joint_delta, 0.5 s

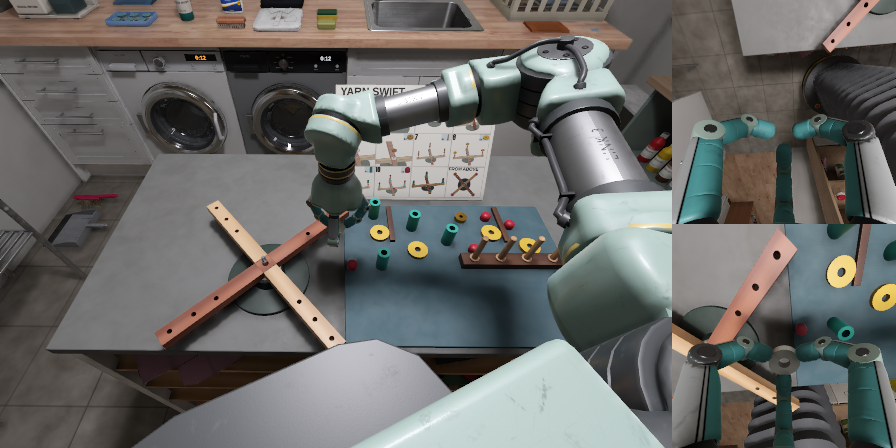R joints 94 41 -107 109 -119 90 12, 468 -196 124, 0 -1 -100, -87 -50 0, 30, tips 0 -23 132, 20 11 132, -20 11 132. L joints 120 65 -105 123 -111 114 -69, 382 319 294, 0 0 -100, 3 -100 0, 22, tips 0 19 133, 17 -10 133, -16 -10 133. Torso joints 447. Base. Head -24 50. Camera 97 -30 628, 59 -26 -77, -40 -92 0

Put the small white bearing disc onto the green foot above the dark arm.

R477294541373514522566485t500502499i496497498m503497499 L500500500501500500500501t500501500i500500500m500499500 B500500500
